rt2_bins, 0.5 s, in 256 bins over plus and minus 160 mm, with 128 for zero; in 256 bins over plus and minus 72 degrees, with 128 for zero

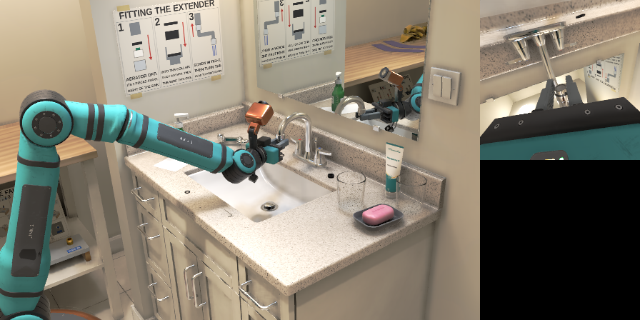R 727 560 104, 46 89 0, -89 46 1, 23. Base. Camera 927 -971 733, -20 89 -41, 98 19 -6

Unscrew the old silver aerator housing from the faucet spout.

0 128 128 128 128 127 95 255 128 128 128
